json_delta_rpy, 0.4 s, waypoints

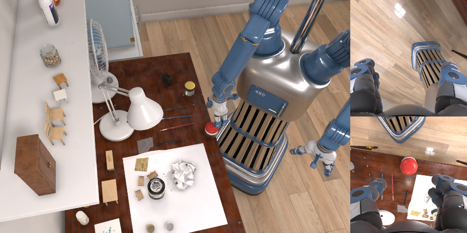R 402 -153 171, 0 0 -100, 63 78 0, 80, tips 0 -52 116, 15 50 117, -15 50 117. L 405 271 211, 0 0 -100, 0 -100 0, 115, tips 0 72 116, 15 -71 117, -15 -71 117. Camera 1139 86 1292, -47 -28 -84, -55 83 3

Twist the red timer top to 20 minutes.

{"done": true}
